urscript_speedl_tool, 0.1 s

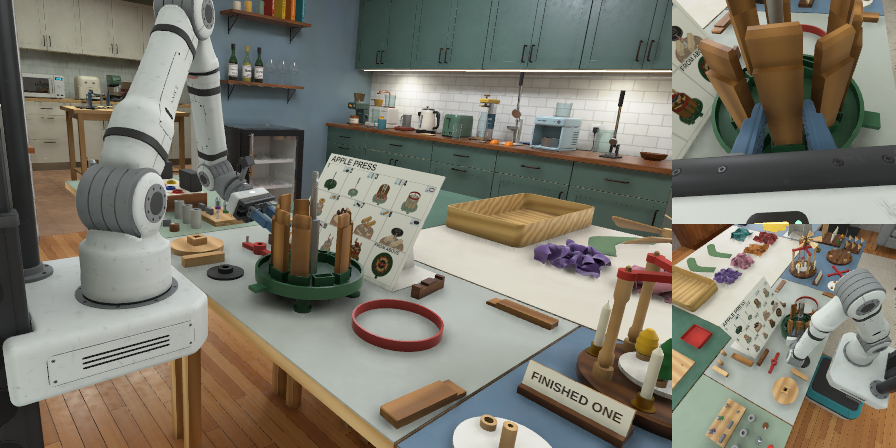R -110 294 1017, 78 42 -47, -52 0 -85, 35. Base. Camera 428, 2 26 96, 100 -7 0

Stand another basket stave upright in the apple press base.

speedl(in_tool([-0.019, 0.000, 0.010, 0.00, 0.00, 0.00]), a=5)
rq_move(197)
set_base([0.000, 0.000, 0.00])
